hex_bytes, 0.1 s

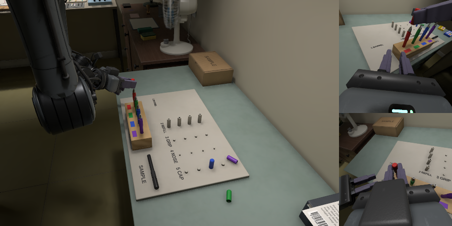R -143 458 797, 64 45 62, 70 0 -72, 14. L -206 531 874, 86 34 -38, -40 0 -92, 25. Base. Camera 1409, 0 60 80, 100 0 0

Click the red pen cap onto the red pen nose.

7EF800809800800800FEA800800800800800800BC9800800800
